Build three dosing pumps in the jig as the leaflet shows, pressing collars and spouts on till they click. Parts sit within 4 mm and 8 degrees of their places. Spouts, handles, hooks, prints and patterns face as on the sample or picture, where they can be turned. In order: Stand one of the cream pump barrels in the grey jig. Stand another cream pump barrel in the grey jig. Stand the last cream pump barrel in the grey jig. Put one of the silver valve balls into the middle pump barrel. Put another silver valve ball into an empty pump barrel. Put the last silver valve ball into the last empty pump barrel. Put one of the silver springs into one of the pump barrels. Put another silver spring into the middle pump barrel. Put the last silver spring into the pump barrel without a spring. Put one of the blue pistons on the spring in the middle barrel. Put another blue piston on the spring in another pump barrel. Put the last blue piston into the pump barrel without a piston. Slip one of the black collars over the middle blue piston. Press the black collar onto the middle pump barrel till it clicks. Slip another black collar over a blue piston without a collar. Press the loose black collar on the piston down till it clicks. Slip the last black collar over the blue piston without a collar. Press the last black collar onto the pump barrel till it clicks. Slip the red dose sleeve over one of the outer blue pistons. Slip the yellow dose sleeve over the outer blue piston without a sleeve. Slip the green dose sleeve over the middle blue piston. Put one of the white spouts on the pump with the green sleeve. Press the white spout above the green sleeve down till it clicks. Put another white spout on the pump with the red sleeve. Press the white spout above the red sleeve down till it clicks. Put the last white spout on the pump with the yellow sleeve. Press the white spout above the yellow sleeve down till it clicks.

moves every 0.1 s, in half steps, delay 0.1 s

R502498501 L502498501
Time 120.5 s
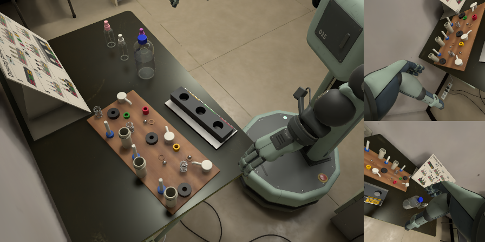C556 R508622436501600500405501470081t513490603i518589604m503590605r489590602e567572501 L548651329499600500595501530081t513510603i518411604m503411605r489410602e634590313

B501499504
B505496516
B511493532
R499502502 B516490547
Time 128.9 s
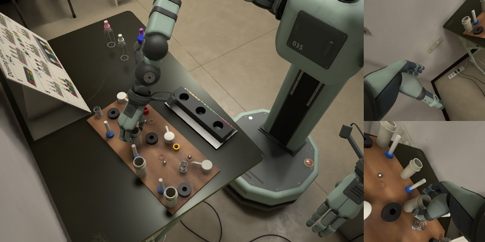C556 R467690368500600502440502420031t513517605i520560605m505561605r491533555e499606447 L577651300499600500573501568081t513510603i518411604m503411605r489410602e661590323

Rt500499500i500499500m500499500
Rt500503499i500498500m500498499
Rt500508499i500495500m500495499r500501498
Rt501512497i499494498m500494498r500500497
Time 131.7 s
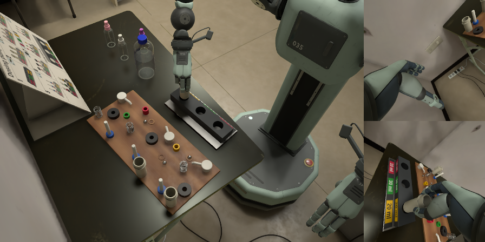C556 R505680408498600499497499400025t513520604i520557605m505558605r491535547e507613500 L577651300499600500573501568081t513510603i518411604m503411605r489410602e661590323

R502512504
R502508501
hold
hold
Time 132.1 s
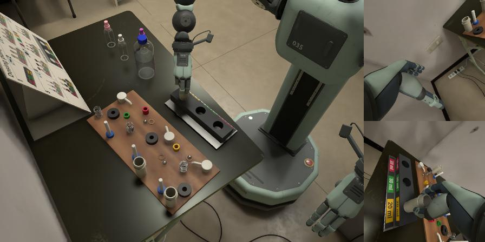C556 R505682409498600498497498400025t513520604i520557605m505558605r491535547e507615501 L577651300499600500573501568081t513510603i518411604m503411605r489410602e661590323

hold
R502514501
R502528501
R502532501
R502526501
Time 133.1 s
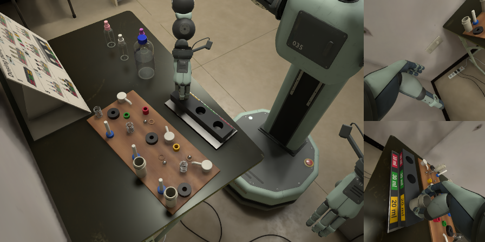C556 R505688409498600498497498400025t513520604i520557605m505558605r491535547e506616500 L577651300499600500573501568081t513510603i518411604m503411605r489410602e661590323

hold
R501498498
hold
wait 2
Rt500506499i500497500m500497499
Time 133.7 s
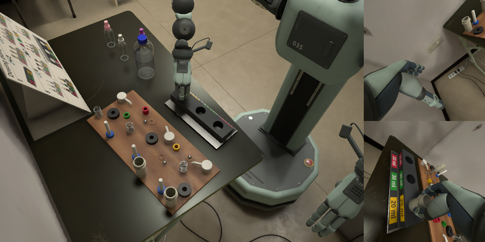C556 R505688408498600498497498400025t513520604i520557605m505558605r491535547e506615499 L577651300499600500573501568081t513510603i518411604m503411605r489410602e661590323

Rt501500500i500499500m500499500
Rt500499500i500501500m500501500
hold
Rt500499500i500501500m500501500
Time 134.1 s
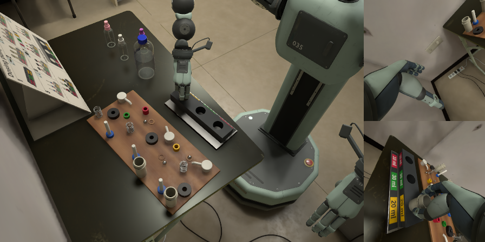C556 R505688408498600498497498400028t513518604i520558605m505559605r491535547e506615499 L577651300499600500573501568081t513510603i518411604m503411605r489410602e661590323

Ri500502500m500501500
Rt500495500i500505500m500505500
Rt500492500i500509500m500509500r500499504
Rt500492500i500509500m500510500r500499505
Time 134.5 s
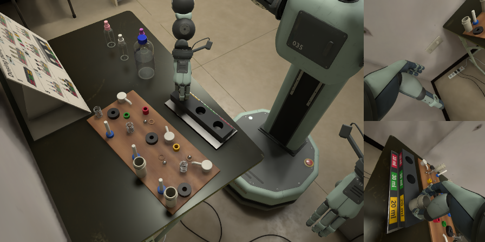C556 R505688408498600498497498400037t513514604i520563605m505564605r491535548e506615499 L577651300499600500573501568081t513510603i518411604m503411605r489410602e661590323

Rr500500506
Ri500503500r500499505
Ri500502500
hold
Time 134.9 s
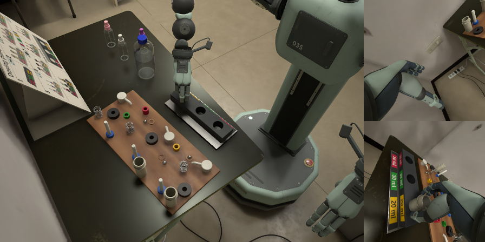C556 R505688408498600498497498400049t513509604i520570605m505570605r491534555e506615499 L577651300499600500573501568081t513510603i518411604m503411605r489410602e661590323

hold
R502488501r500500501
R502472501
R501450498
R501434496
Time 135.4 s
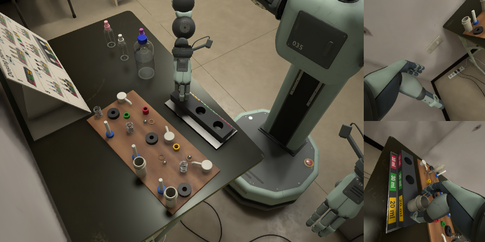C556 R504685408498600498497498400049t513509604i520570605m505570605r491534555e507614500 L577651300499600500573501568081t513510603i518411604m503411605r489410602e661590323

R488440473
R470464438503500500500
R456486410
R453496397
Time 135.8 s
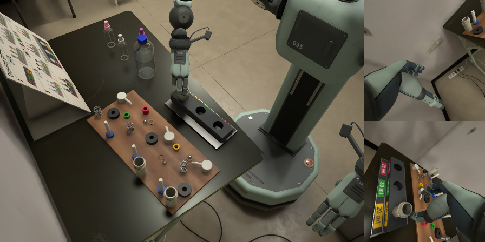C556 R500674400498600499497499400049t513509604i520570605m505570605r491534556e504602487 L577651300499600499573501568081t513510603i518411604m503411605r489410602e661590323

R455498399500500500500e481476388
R454498400e485490389
R454498403500500500500e493498393
R454498403501500498500e498504392
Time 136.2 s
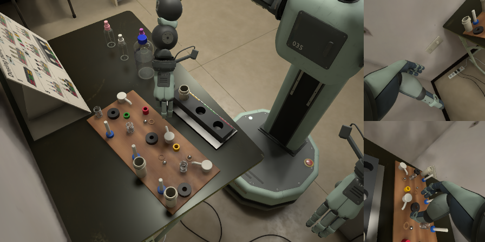C556 R489674377498600500497500400049t513509604i520570605m505570605r491534556e500599464 L577651300499600499573501568081t513510603i518411604m503411605r489410602e661590323

R452498402
R451496401500502500500
R451498403
R454498410500502500500
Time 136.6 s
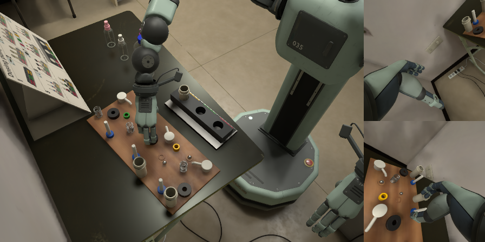C556 R480675359500600501497501400049t513509604i520570605m505570605r491534556e501600446 L577651300499600500573501568081t513510603i518411604m503411605r489410602e661590323

R464506429
R479518458
R490520484
R496508499499500502500
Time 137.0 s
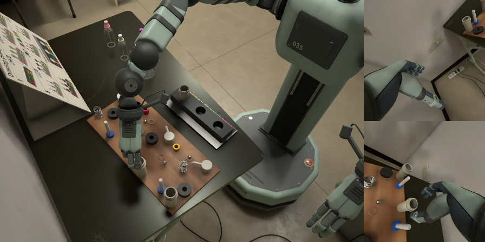C556 R473677343500600502497502400049t513509604i520570605m505570605r491534556e505608428 L577651300499600500573501568081t513510603i518411604m503411605r489410602e661590323

R499500504
hold
hold
hold
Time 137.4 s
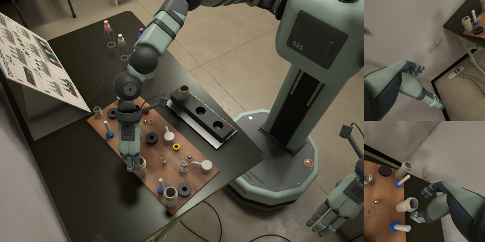C556 R472678343500600501497501400049t513509604i520570605m505570605r491534556e505609427 L577651300499600500573501568081t513510603i518411604m503411605r489410602e661590323

hold
R499498504
hold
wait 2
R506512502
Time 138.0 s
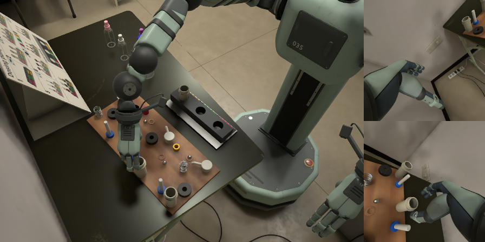C556 R472678343500600501497501400049t513509604i520570605m505570605r491534556e505609427 L577651300499600500573501568081t513510603i518411604m503411605r489410602e661590323

R508528499
R507542501
R504548501
R502540501
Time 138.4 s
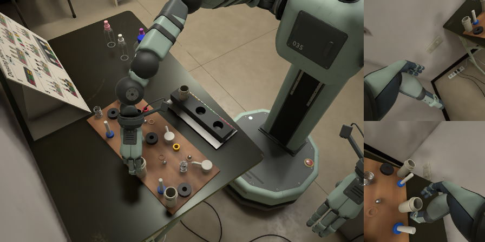C556 R473685343500600501497501400049t513509604i520570605m505570605r491534556e505613426 L577651300499600500573501568081t513510603i518411604m503411605r489410602e661590323

R500528503500498500500
R500512503
hold
hold
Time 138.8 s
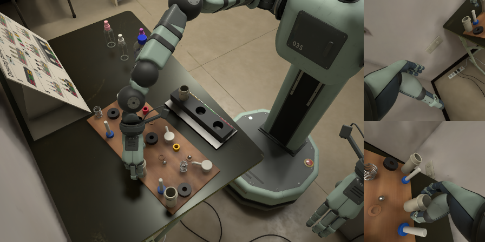C556 R473690342500600501498501400049t513509604i520570605m505570605r491534556e505616425 L577651300499600500573501568081t513510603i518411604m503411605r489410602e661590323

Rt500502500i500498500m500498500
Rt500506500i500495500m500495500
Rt500509500i500491500m500492500
Rt500511500i500489500m500490500
Rt500510500i500490500m500489500
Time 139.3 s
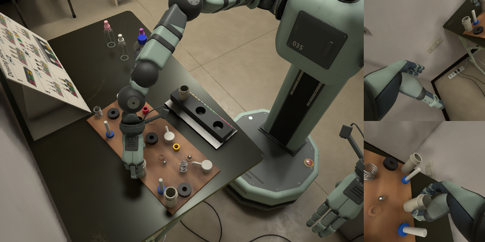C556 R473690342500600501498501400033t513517605i520562605m505563605r491534556e505616425 L577651300499600500573501568081t513510603i518411604m503411605r489410602e661590323

Rt500503500i500499500m500498500r500500499
Rt500507498i500497499m500498498r500500498
Rt501509498i499497499m500498498r500500497
R502496504t501509498i499494499m500495499
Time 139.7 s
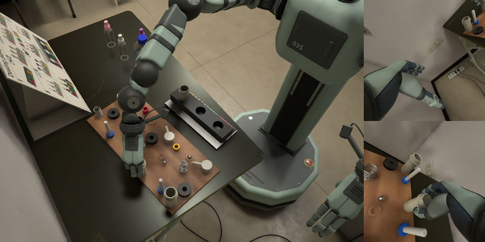C556 R473690342500600501498501400026t513521604i520559605m505559605r491534554e505616425 L577651300499600500573501568081t513510603i518411604m503411605r489410602e661590323

R502480504i499494499r500500498
R507464508m500495499r500500498
R527464531t500509498r500500498
R550472559r500500498e476458573
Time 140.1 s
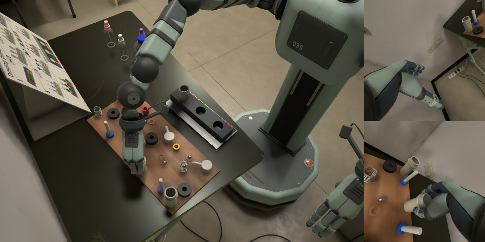C556 R474686343499600501498501400025t513521604i520559605m505558605r491534551e505613426 L577651300499600500573501568081t513510603i518411604m503411605r489410602e661590323

R565478579t500510498i499494499r500501498
R571482584t501510498r500501498
R573484585
R573486582m500495499r500501498
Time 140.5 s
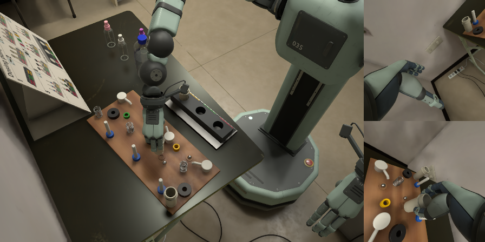C556 R490681361499600501497501400025t513521604i520559605m505558605r491535549e500601449 L577651300499600500573501568081t513510603i518411604m503411605r489410602e661590323

R574484584
R574484584e498490580
R573484585e501498577
R571486584e506496573
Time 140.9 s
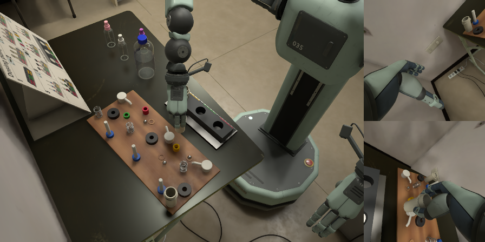C556 R505677379499600501497501400025t513521604i520559605m505558605r491535547e500599467 L577651300499600500573501568081t513510603i518411604m503411605r489410602e661590323

R568488579
R561490571
R543504549
R525518527
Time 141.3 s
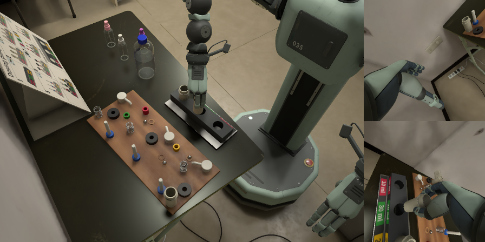C556 R517676393499600501497501400025t513521604i520559605m505558605r491535547e502598479 L577651300499600500573501568081t513510603i518411604m503411605r489410602e661590323

R510518510
hold
hold
hold
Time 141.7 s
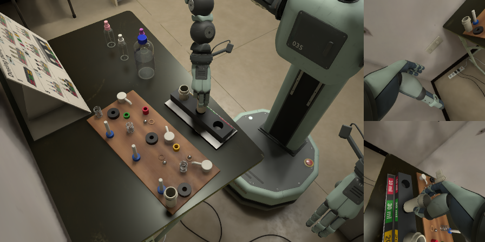C556 R519678394500600502497502400025t513521604i520559605m505558605r491535547e502600479 L577651300499600500573501568081t513510603i518411604m503411605r489410602e661590323

hold
hold
hold
R501500498
hold
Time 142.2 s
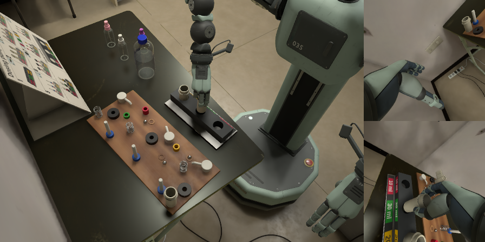C556 R519678394500600502497502400025t513521604i520559605m505558605r491535547e502599479 L577651300499600500573501568081t513510603i518411604m503411605r489410602e661590323

R502498501
hold
hold
R498506506496500499500
R495514509493500499500
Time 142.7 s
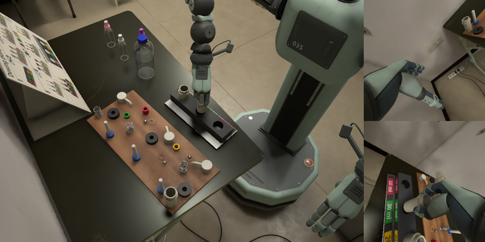C556 R519678394500600501497501400025t513521604i520559605m505558605r491535547e502600480 L577651300499600500573501568081t513510603i518411604m503411605r489410602e661590323

R497516508
R500514503497500500500
R502508501
hold
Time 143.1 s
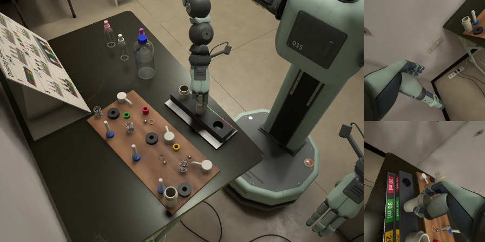C556 R518682394500600498497498400025t513521604i520559605m505558605r491535547e501603481 L577651300499600500573501568081t513510603i518411604m503411605r489410602e661590323

hold
hold
R502514501
R500528500
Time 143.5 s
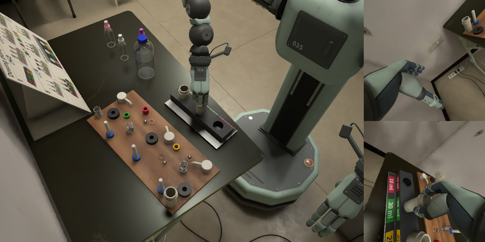C556 R518683394500600498497498400025t513521604i520559605m505558605r491535547e501604481 L577651300499600500573501568081t513510603i518411604m503411605r489410602e661590323

R500532500
R502526501
R500514503
hold
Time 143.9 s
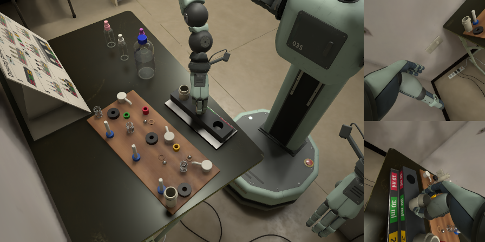C556 R518689394500600498497498400025t513521604i520559605m505558605r491535547e500607479 L577651300499600500573501568081t513510603i518411604m503411605r489410602e661590323

R502498501
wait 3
Rt500505499i500497499m500498499
Rt501500500i500499500m500499500
Rt500499500i500501500m500501500
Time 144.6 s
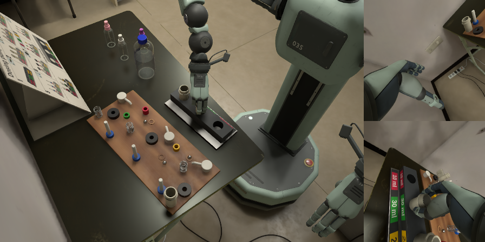C556 R518688394500600498497498400026t513520604i520559605m505559605r491535547e500607479 L577651300499600500573501568081t513510603i518411604m503411605r489410602e661590323

hold
Rt500499500i500501500m500501500
Ri500502500m500502500
Rt500495500i500505500m500506500
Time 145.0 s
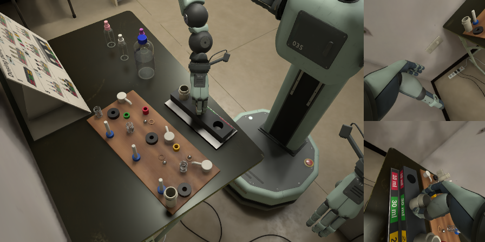C556 R518688394500600498497498400029t513519604i520561606m505560606r491535547e500606479 L577651300499600500573501568081t513510603i518411604m503411605r489410602e661590323

Rt500492500i500508500m500508500r500499504
Rt500491500i500508500m500509500
Rr500499505
Rr500499505
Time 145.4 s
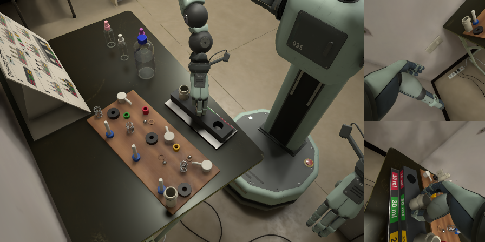C556 R518688394500600498497498400047t513510604i520569606m505570606r491534551e500606479 L577651300499600500573501568081t513510603i518411604m503411605r489410602e661590323

hold
hold
hold
R502490501
R502474501
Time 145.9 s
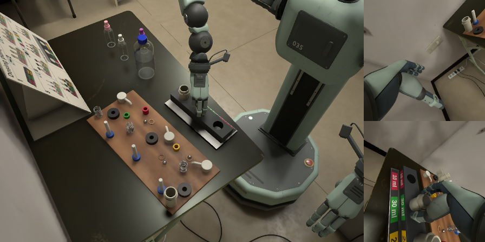C556 R518688394500600498497498400049t513509604i520570606m505570606r491533555e500606480 L577651300499600500573501568081t513510603i518411604m503411605r489410602e661590323

R502456501
R502442501
R495442481
R483458444
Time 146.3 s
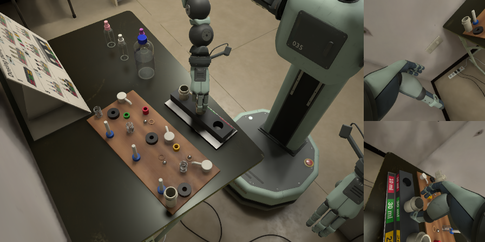C556 R518679394500600498497498400049t513509604i520570606m505571606r491533555e502600481 L577651300499600500573501568081t513510603i518411604m503411605r489410602e661590323

R475480415503500500500e495472412
R472494402
R472498399
R471496401
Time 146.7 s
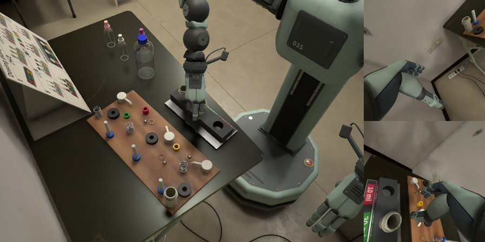C556 R512675376500600499497499400049t513509604i520570606m505571606r491533555e501596461 L577651300499600500573501568081t513510603i518411604m503411605r489410602e661590323

R471496404
R471496404502500501500
R471498404
R471498401
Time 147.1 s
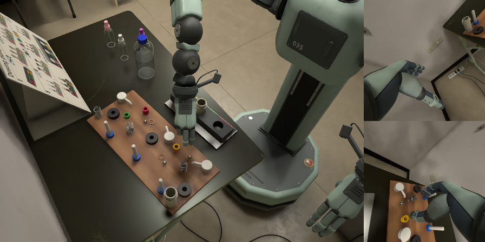C556 R505674355500600500498500400049t513509604i520570606m505571606r491533555e504596441 L577651300499600500573501568081t513510603i518411604m503411605r489410602e661590323

R470498403
R470496403499502502500
R470498405
R471500414500502500500
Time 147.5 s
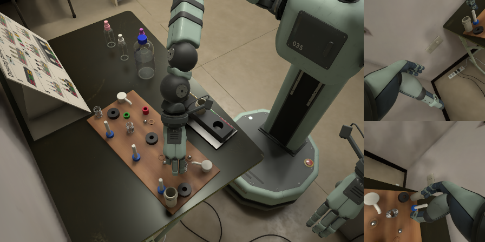C556 R499675333500600501497501400049t513509604i520570606m505571606r491533555e511602421 L577651300499600500573501568081t513510603i518411604m503411605r489410602e661590323

R478506434
R487516462499500502500
R493518487
hold
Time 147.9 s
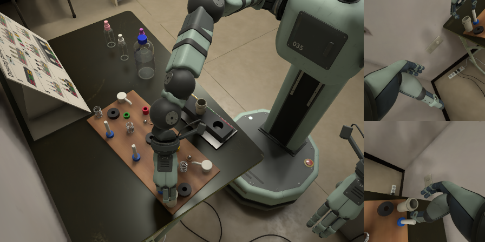C556 R495677321500600501498501400049t513509604i520570606m505571606r491533555e517610410 L577651299499600500573501568081t513510603i518411604m503411605r489410602e661590323

hold
R499498504
hold
hold
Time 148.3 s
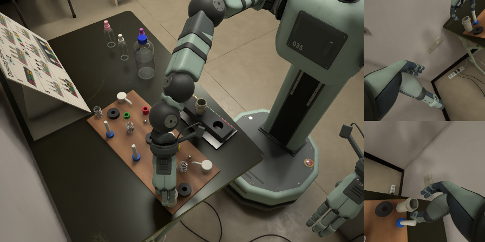C556 R495678321500600501497501400049t513509604i520570606m505571606r491533555e517611410 L577651300499600500573501568081t513510603i518411604m503411605r489410602e661590323

hold
R498498506
hold
hold
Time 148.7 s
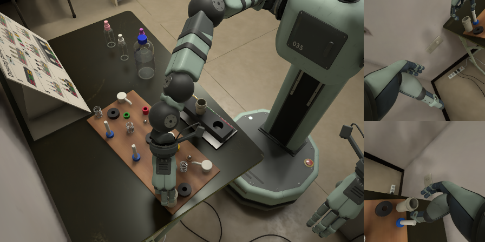C556 R494678321500600501497501400049t513509604i520570606m505571606r491533555e517611411 L577651300499600500573501568081t513510603i518411604m503411605r489410602e661590323

hold
R506512502
R508528499
R507542501
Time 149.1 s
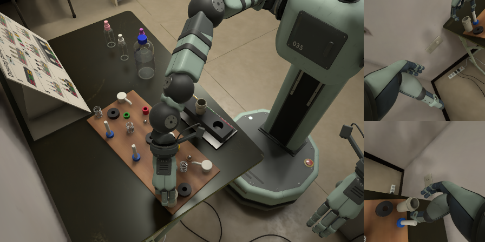C556 R495681321500600501497501400049t513509604i520570606m505571606r491533555e517612410 L577651300499600500573501568081t513510603i518411604m503411605r489410602e661590323

R503546502
R500538503
R500528503
hold
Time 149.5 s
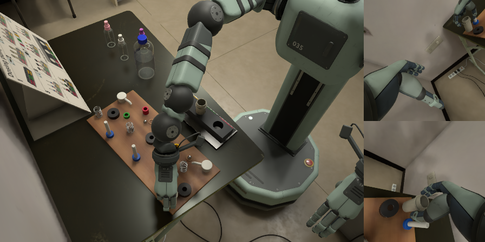C556 R495689320500600501497501400049t513509604i520570606m505571606r491533555e517617409 L577651300499600500573501568081t513510603i518411604m503411605r489410602e661590323

hold
R500498503
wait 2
Rt500503500i500499500m500498500
Rt500506500i500495500m500494500
Rt500509500i500492500m500491500
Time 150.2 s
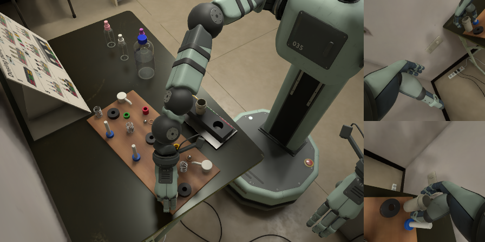C556 R496690320500600501497501400047t513510604i520569606m505570606r491533555e517618409 L577651300499600500573501568081t513510603i518411604m503411605r489410602e661590323

Rt500511500i500490500m500490500
Rt500507500i500492500m500495500
Rt500504499i500497499m500497499
Rt500507498i499496499m500495498r500500498
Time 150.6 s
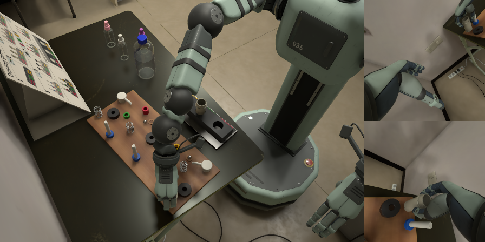C556 R496690320500600501497501400028t513519605i520560606m505560606r491533555e517618409 L577651300499600500573501568081t513510603i518411604m503411605r489410602e661590323

Rt501510498i499495499m500494498
R502496504r500500497
R502482504t501510498i500495499
R501462506t500510498i500494499m500494499r500500498
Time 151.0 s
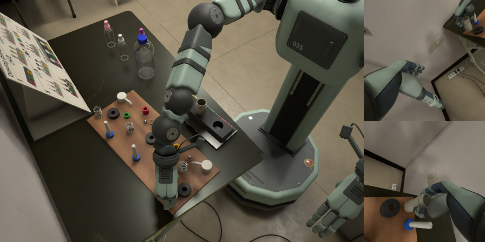C556 R496690320500600501497501400025t513521604i520559605m505559605r491533553e517617409 L577651300499600500573501568081t513510603i518411604m503411605r489410602e661590323

R507440513r500500498e493466515
R516432528r500500498
R531450555
R544476580i499495499r500501498
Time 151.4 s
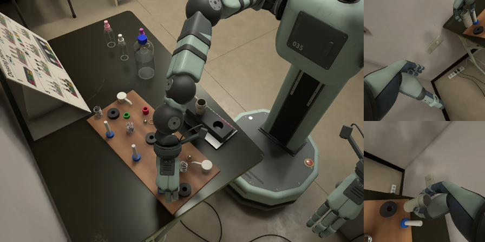C556 R498678324500600501497501400025t513521604i520558605m505559605r491533550e513606417 L577651300499600500573501568081t513510603i518411604m503411605r489410602e661590323

R554490593500498500500
R557494593
R555496592t501510498r500501498e473476570
R555498592e477482568
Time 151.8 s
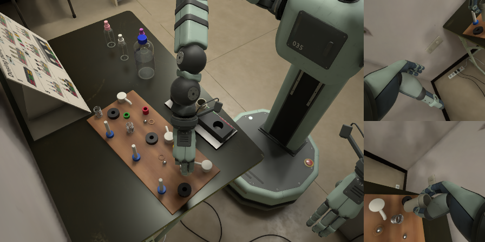C556 R508676340499600500498500400025t513521604i520558605m505559605r491534549e508598430 L577651300499600500573501568081t513510603i518411604m503411605r489410602e661590323

R555498592e482482565
R555496592e487484561
R555496592
R555498592
